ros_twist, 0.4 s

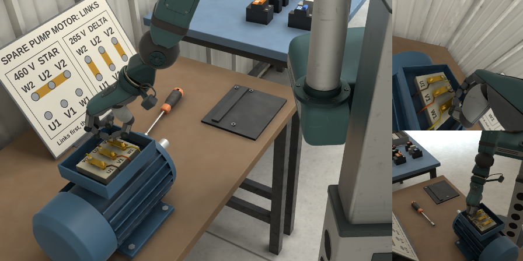R 57 569 208, -4 4 -100, 8 100 4, 0, tips 19 35 107, 19 56 109, 7 44 70. Base. Camera -720 336 868, 77 5 -64, 1 -100 -6

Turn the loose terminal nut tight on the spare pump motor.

twist: {linear: {x: 0.000, y: 0.000, z: 0.000}, angular: {x: 0.00, y: 0.00, z: 0.00}}
gripper: {position: 0.005}
thumb: {thumb_x: -0.016, thumb_y: -0.016, thumb_z: 0.003}
index: {index_x: 0.008, index_y: 0.018, index_z: 0.005}
middle: {middle_x: 0.000, middle_y: 0.000, middle_z: 0.000}
cmd_vel: {linear: {x: 0.000, y: 0.000}, angular: {z: 0.000}}
